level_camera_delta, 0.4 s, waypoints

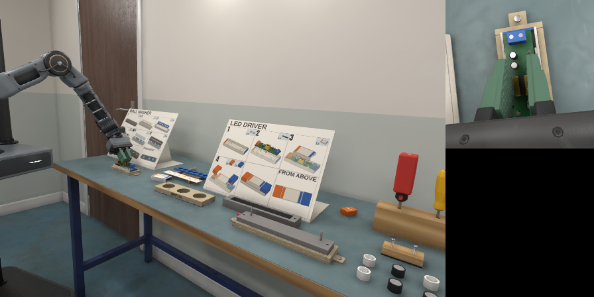R -428 292 1185, 56 70 -45, -62 -1 -79, 17. Base. Camera 351, 1 19 98, 100 -5 0

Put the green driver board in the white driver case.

R500501499500499500484 B500500500
